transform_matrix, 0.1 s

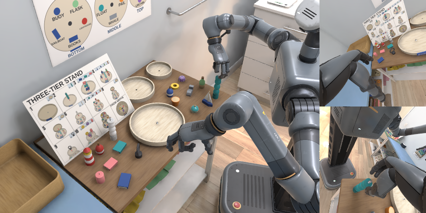R 353 -141 156, 0 0 -100, -50 86 0, 41, tips 17 18 124, 26 75 125, 6 75 124, -13 40 67. L 422 435 265, 0 0 -100, -100 0 0, 96, tips 17 13 122, 29 -106 123, 6 -107 125, -13 -40 67. Base. Camera 393 1018 970, 16 -72 -68, -98 -21 0
right matrix: -0.865 -0.502 -0.001 0.353 -0.502 0.865 -0.002 -0.141 0.002 -0.002 -1.000 0.156; gripper: 0.041; thumb: 0.017 0.018 0.124; index: 0.026 0.075 0.125; middle: 0.006 0.075 0.124; ring: -0.013 0.040 0.067
left matrix: 0.000 -1.000 -0.001 0.422 -1.000 0.000 -0.002 0.435 0.002 0.001 -1.000 0.265; gripper: 0.096; thumb: 0.017 0.013 0.122; index: 0.029 -0.106 0.123; middle: 0.006 -0.107 0.125; ring: -0.013 -0.040 0.067
base: 0.000 0.000 0.000

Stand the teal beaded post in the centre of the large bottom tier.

right matrix: -0.865 -0.502 0.001 0.353 -0.502 0.865 -0.002 -0.141 0.000 -0.002 -1.000 0.132; middle: 0.006 0.076 0.124; ring: -0.013 0.041 0.067
left matrix: 0.000 -1.000 -0.001 0.422 -1.000 0.000 -0.001 0.435 0.001 0.001 -1.000 0.265
